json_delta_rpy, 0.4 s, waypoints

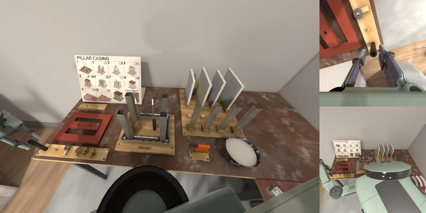R 599 447 90, 0 0 -100, -77 64 0, 34. Base. Head -17 47. Camera 232 -24 528, 65 -20 -73, -30 -95 0

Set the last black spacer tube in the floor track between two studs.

{"arm": {"position": {"x": 0.0, "y": -0.2, "z": 0.2}, "grip": 0.08}, "base": {"forward": 0.0, "left": 0.2, "turn_left": 0.0}}
